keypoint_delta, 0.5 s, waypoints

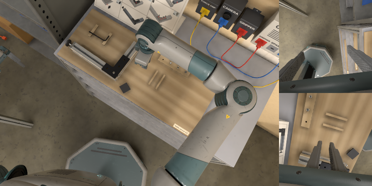R 39 926 358, 0 100 0, -42 0 -91, 22. L -480 827 257, 0 100 0, 56 0 83, 128. Base. Camera 1867, 1 97 24, 100 -1 0

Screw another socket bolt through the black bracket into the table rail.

R558501513456499494545499506 L500500500 B500500500
